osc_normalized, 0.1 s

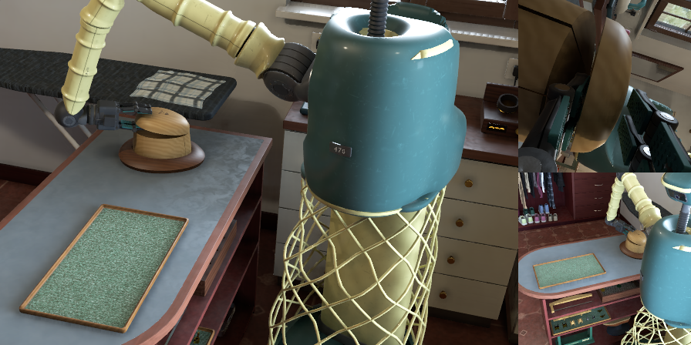R 119 -727 941, -71 70 -12, -9 8 99, 43. Base. Camera 1674 598 1917, -75 -43 -50, -53 85 5

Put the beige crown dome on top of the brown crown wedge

[0.019, -0.021, 0.013, -0.029, -0.031, -0.001, 0.01, 0.000, 0.000, 0.000]
